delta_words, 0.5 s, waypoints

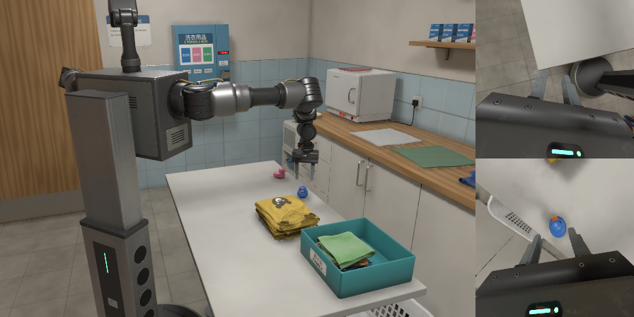R 279 632 1504, 0 100 -1, -97 0 24, 52. L -422 553 1761, 48 88 -3, -13 4 -99, 30. Base. Camera 1533, -1 34 94, 100 2 0

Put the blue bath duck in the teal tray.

R left 1 down 58 away 3 tipaway 1 ccw 2 L right 0 B500500500
